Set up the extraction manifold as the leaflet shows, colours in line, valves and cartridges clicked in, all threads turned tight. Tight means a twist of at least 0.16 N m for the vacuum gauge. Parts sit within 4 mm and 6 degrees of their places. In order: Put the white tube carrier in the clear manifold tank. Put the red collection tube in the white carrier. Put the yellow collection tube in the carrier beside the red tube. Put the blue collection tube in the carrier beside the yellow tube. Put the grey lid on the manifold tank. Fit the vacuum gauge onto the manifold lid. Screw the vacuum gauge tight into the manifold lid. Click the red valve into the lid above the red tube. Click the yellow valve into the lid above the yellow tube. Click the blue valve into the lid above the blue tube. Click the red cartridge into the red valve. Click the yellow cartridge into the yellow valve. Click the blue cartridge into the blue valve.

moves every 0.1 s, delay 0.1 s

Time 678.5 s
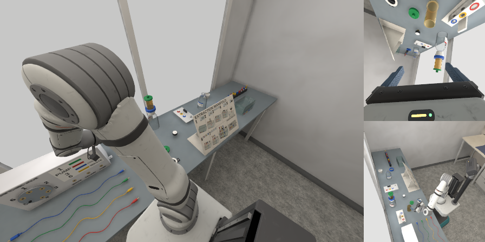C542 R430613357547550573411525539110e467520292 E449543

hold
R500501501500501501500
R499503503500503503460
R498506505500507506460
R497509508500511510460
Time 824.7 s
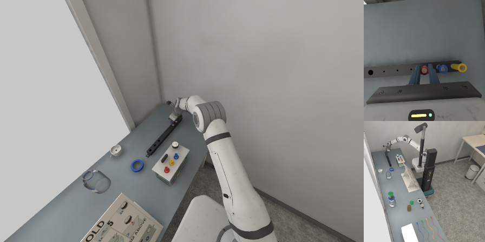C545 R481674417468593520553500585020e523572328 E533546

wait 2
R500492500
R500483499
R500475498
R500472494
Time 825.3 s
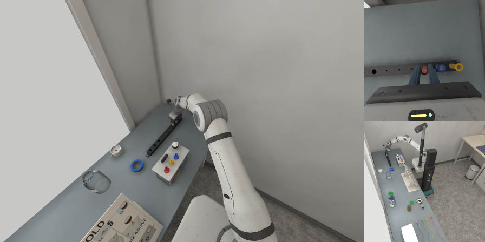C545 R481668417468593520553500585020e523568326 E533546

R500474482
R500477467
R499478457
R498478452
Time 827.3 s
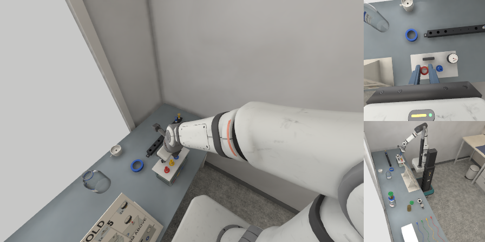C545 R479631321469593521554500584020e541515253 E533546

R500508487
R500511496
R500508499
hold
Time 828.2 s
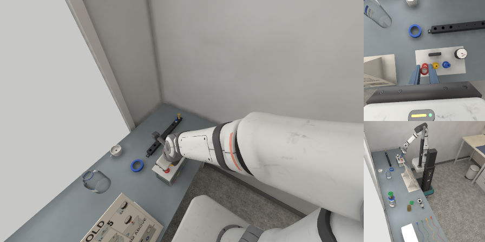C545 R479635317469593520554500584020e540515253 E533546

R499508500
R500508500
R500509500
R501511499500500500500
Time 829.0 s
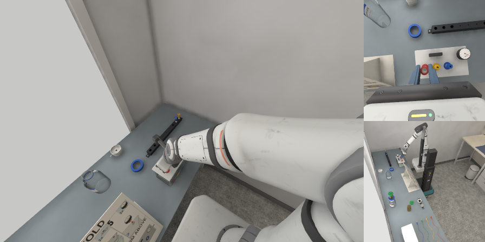C545 R478639317467592521554500584020e537516256 E533546

R500509499
R500505499
R500501499
R500498499
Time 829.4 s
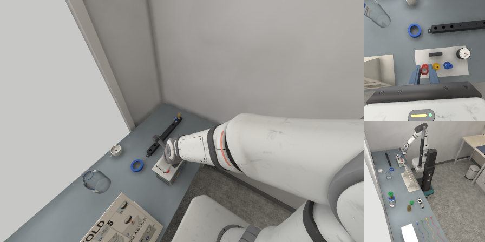C545 R479638317468593521554500584020e538515255 E533546

R500497499
R500496500
hold
hold
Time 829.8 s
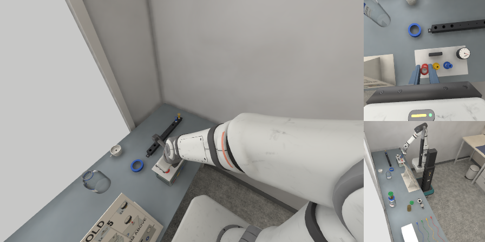C545 R479638317469593520554500584020e538515255 E533546

hold
R500501500
R500502500500500500510
R500501500500500500508
hold
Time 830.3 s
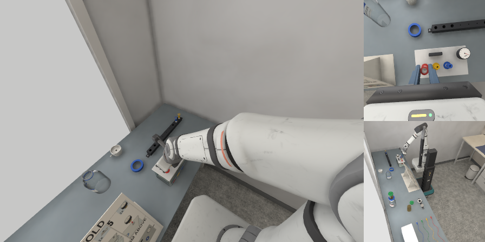C545 R479638317469593520554500584025e538515255 E533546

R500500499
hold
hold
hold
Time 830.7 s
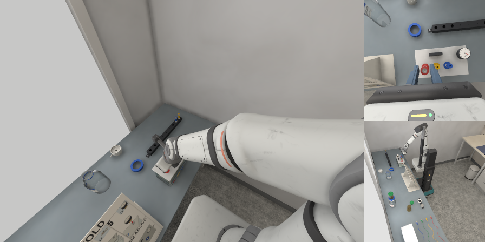C545 R479638317469593520554500584028e538515255 E533546

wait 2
R501491500
R501482501
R501479503
R501482507500501500500
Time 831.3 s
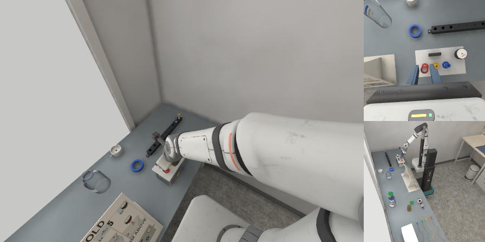C545 R479632317468593520554500584028e541515252 E533546

R502492521500502501500
R504502536501502501500
R505510548501502501500
R505513553501503501503
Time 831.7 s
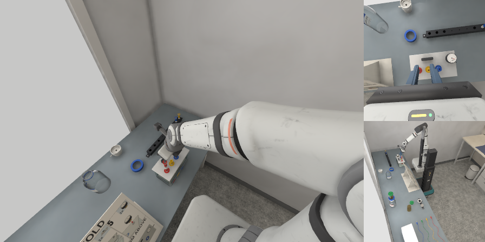C545 R480632331468592522556500583028e538516259 E533546

R506513554501503501500
R507514554501503501500
R507514554501503501500
R506514554501503501500
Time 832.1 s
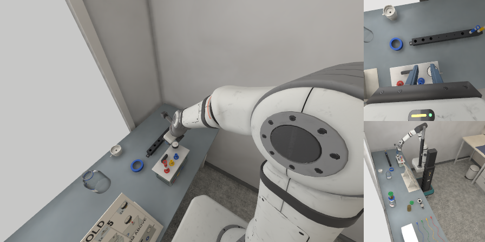C545 R483638353467592524560501580031e532522277 E533546

R506514554502503501500
R506515554502504501500
R506515554501504501500
R506514554501503501500
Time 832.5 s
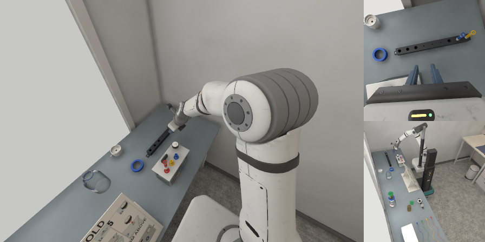C545 R486645377467591526563501577031e530531294 E533546

R507514553502503501500
R507514553502503501500
R506514554502503501500
R505514554501503501500
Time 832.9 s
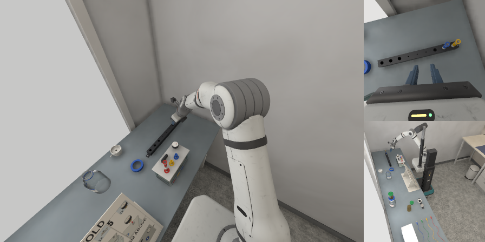C545 R488651400467590529566500575031e529543309 E533546

R506514553501503501500
R506514553502503501500
R507514554502504501500
R506514552502503501500
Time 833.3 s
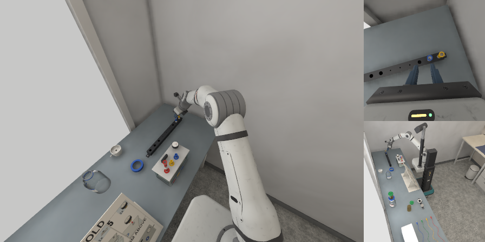C545 R491657422467589532570500572031e530560324 E533546

R505515543501503501500
R504515532
R501514518
R500513507
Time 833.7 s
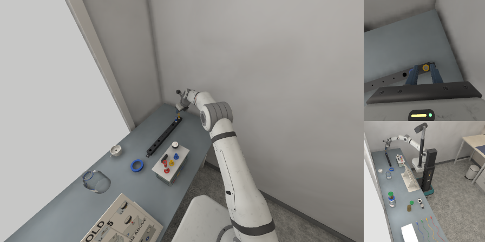C545 R493664436467589533572501570031e530577332 E533546

R499508501
hold
R500500499501500500500
hold
